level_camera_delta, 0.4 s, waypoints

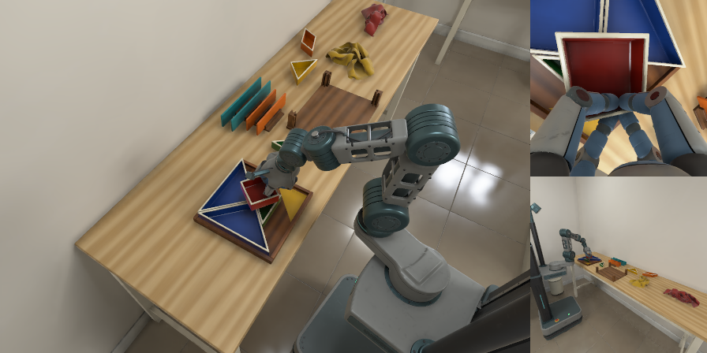R 36 853 619, -20 94 29, 40 -19 89, 5, tips 0 -13 156, 13 0 156, 0 11 157, -12 0 156. Base. Camera 963, 2 80 60, 100 -2 0

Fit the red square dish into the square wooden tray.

R524510555500516501495t500519488i470500478m500469477r530500478
